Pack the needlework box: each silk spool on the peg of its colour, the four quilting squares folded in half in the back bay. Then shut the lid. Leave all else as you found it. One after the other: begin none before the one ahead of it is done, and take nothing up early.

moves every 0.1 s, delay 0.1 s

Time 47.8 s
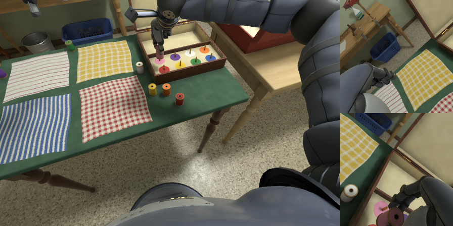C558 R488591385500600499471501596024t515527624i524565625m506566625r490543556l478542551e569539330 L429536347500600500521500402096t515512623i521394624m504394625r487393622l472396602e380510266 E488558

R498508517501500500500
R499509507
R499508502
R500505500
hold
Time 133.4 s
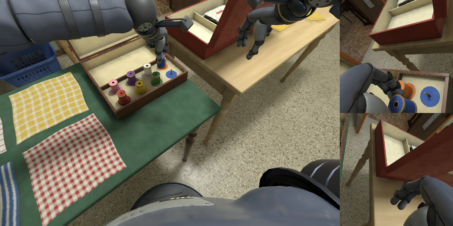C558 R555570352500600500488500599044t515517624i524576625m506576625r490540566l478539560e625540286 L494590368499600499481499402024t515473624i524435625m506433626r490457556l478458551e420532304 E488558

L518507507
L508504503
L502502501501500499500
hold
hold
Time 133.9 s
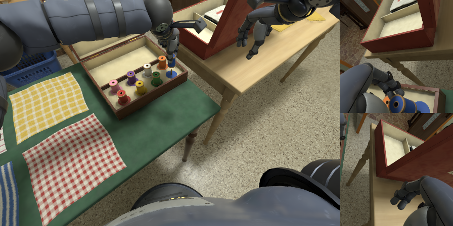C558 R555570352500600500488500599044t515517624i524576625m506576625r490540566l478539560e626540287 L500592370500600500479500402024t515473624i524435625m506433626r490457556l478458551e425534305 E488558

hold
L500501500
L499504500
L499507501
L499509501
L500509500
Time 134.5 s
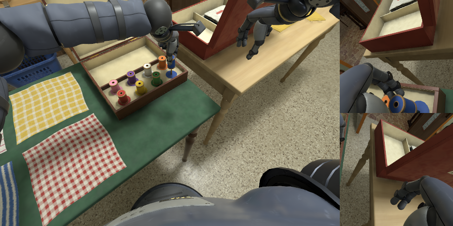C558 R555570352500600500488500599044t515517624i524576625m506576625r490540566l478539560e626540286 L500595370500600500479500402024t515473624i524435625m506433626r490457556l478458551e425536306 E488558

L500508500e502502501
L500508500e501499500
L500507500e500502500
L500508500e501505501
L499509500
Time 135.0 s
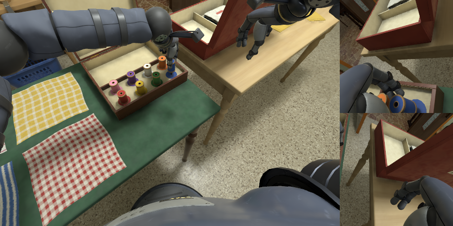C558 R555571352500600500488500599044t515517624i524576625m506576625r490540566l478539560e626540287 L500599371500600500479500402024t515473624i524435625m506433626r490457556l478458551e425538306 E488558

L499510500
L500510499
L500508499
L500505500
L500503500
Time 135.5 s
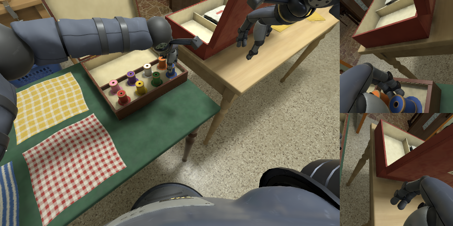C558 R555571352500600500488500599044t515517624i524576625m506576625r490540566l478539560e626540286 L500604370500600500479500402024t515473624i524435625m506433626r490457556l478458551e425540306 E488558

L500501500t502486497m500508497
hold
hold
hold
Lt500489497i499505499m500506498
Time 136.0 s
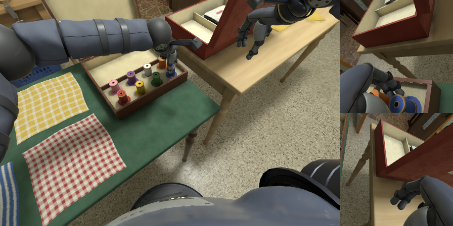C558 R555571352500600500488500599044t515517624i524576625m506576625r490540566l478539560e626540286 L500604370500600500479500402024t516473624i524435625m507434625r490457556l478458551e425541306 E488558

Lt500496499i500502499m500502499
Lt500501500i500499500m500499500
Lt500502500i500498500m500498500
Lt500503500i500497500m500497500
Lt500504500i500496500m500496500
